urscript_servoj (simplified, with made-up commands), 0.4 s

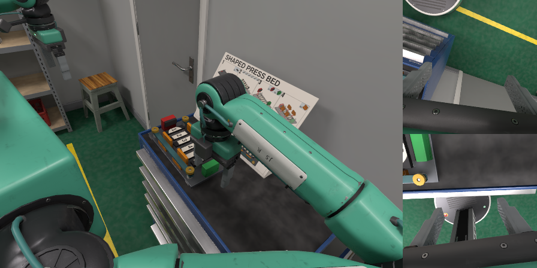R joints 90 47 -74 132 -79 101 89, 402 -171 173, -1 0 -100, -6 -100 0, 80. L joints 27 106 6 137 124 -101 48, 297 380 275, 0 0 -100, 0 100 0, 110. Torso joints 698. Base. Camera 108 -388 593, 58 50 -64, 69 -73 5
right: servoj([1.5741, 0.8283, -1.2975, 2.3078, -1.3759, 1.7712, 1.5567])
right: rq_move(69)
left: servoj([0.4675, 1.8425, 0.1009, 2.3954, 2.1718, -1.7584, 0.8322])
left: rq_move(0)
set_torso([0.698])
set_base([0.000, 0.000, 0.0000])

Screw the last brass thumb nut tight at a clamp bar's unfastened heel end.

halt
